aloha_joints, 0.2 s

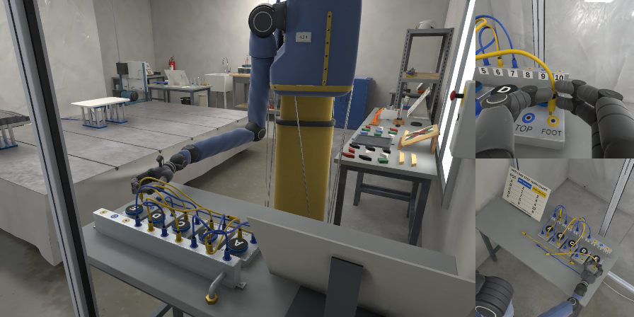R joints -11 2 41 96 -26 -1 97, 650 -651 90, 96 -26 -11, -26 -97 0, 2, tips 0 -14 159, 15 8 160, -15 12 161. Torso joints 925. Base. Camera 1641 -108 605, -93 -15 -34, -16 99 0
[-0.196, 0.028, 0.721, 1.682, -0.453, -0.023, 1.697, 0.01, 0.000, -0.014, 0.159, 0.015, 0.008, 0.160, -0.015, 0.012, 0.161, 0.925, 0.000, 0.000, 0.000]

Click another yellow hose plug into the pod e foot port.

[-0.208, 0.034, 0.716, 1.675, -0.451, -0.003, 1.663, 0.00, 0.000, -0.011, 0.157, 0.015, 0.006, 0.159, -0.015, 0.008, 0.159, 0.925, 0.000, 0.000, 0.000]
